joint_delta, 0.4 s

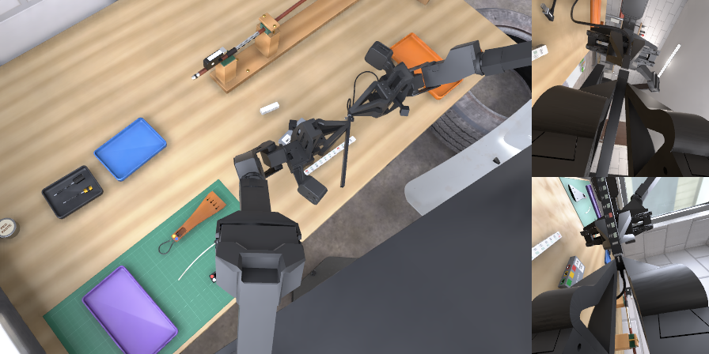R joints 37 41 98 123 65 -58, 427 -5 124, 7 100 1, -2 -1 100, 8. L joints 32 40 101 111 74 125, 402 37 124, -10 -100 1, -3 1 100, 11. Camera 189 426 841, 26 -26 -93, -53 -84 9

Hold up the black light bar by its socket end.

R500500500498500500492 L500500500500499500517
